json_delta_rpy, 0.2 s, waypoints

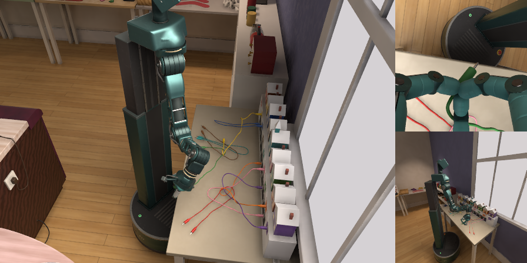R 315 -229 141, -41 4 -91, -27 95 17, 1, tips 0 -10 137, 4 3 134, -9 5 137. Base. Camera 939 -867 1309, -47 57 -67, 77 64 2

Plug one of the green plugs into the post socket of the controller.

{"arm": {"position": {"x": 19.5, "y": -33.7, "z": 8.6}, "rotation": {"roll": -2.5, "pitch": -4.0, "yaw": -0.4}, "grip": 0.00, "thumb": {"thumb_x": 0.0, "thumb_y": 8.0, "thumb_z": -6.0}, "index": {"index_x": -7.0, "index_y": -4.0, "index_z": -5.2}, "middle": {"middle_x": 9.9, "middle_y": -5.9, "middle_z": -8.0}}}
